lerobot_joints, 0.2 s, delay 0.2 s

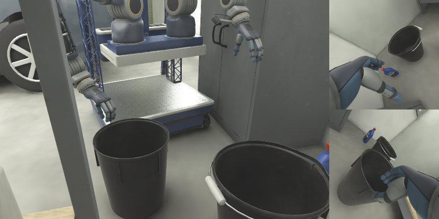R joints 61 64 3 127 -79 -45 -15, 481 -325 318, 15 9 -98, 85 49 17, 37, tips 12 14 104, 18 64 105, 3 64 105, -10 64 102. L joints 20 26 13 139 -2 -20 -9, 614 170 503, 0 0 -100, -100 0 0, 81, tips 13 10 103, 18 -89 104, 3 -89 105, -11 -90 102. Torso joints 138. Camera 1273 -461 711, -82 38 -43, 43 90 -2
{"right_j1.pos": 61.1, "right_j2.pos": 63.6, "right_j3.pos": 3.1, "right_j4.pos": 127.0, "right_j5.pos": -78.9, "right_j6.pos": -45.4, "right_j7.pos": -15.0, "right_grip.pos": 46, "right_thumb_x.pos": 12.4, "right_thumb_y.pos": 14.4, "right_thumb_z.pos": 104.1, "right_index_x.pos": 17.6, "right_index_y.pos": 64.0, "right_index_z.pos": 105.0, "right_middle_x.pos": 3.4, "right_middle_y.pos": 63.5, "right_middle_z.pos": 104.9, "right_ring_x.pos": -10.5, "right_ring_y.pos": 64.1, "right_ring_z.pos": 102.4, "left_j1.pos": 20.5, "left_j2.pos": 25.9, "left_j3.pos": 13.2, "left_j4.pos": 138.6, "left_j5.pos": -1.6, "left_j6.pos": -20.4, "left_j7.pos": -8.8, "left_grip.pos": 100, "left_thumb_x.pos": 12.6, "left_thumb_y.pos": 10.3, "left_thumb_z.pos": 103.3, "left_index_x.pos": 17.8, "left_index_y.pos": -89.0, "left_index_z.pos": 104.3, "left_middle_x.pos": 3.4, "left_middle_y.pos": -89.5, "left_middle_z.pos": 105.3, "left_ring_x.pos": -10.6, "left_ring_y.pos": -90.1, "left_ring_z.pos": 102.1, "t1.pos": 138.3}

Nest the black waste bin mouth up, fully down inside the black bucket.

{"right_j1.pos": 60.7, "right_j2.pos": 70.9, "right_j3.pos": 2.9, "right_j4.pos": 121.9, "right_j5.pos": -76.8, "right_j6.pos": -45.8, "right_j7.pos": -18.2, "right_grip.pos": 30, "right_thumb_x.pos": 12.4, "right_thumb_y.pos": 20.8, "right_thumb_z.pos": 104.1, "right_index_x.pos": 17.6, "right_index_y.pos": 57.0, "right_index_z.pos": 105.0, "right_middle_x.pos": 3.4, "right_middle_y.pos": 56.5, "right_middle_z.pos": 104.9, "right_ring_x.pos": -10.4, "right_ring_y.pos": 54.2, "right_ring_z.pos": 102.4, "left_j1.pos": 20.5, "left_j2.pos": 25.9, "left_j3.pos": 13.2, "left_j4.pos": 138.6, "left_j5.pos": -1.6, "left_j6.pos": -20.4, "left_j7.pos": -8.8, "left_grip.pos": 100, "left_thumb_x.pos": 12.6, "left_thumb_y.pos": 10.3, "left_thumb_z.pos": 103.3, "left_index_x.pos": 17.8, "left_index_y.pos": -89.0, "left_index_z.pos": 104.3, "left_middle_x.pos": 3.4, "left_middle_y.pos": -89.5, "left_middle_z.pos": 105.3, "left_ring_x.pos": -10.6, "left_ring_y.pos": -90.1, "left_ring_z.pos": 102.1, "t1.pos": 138.2}
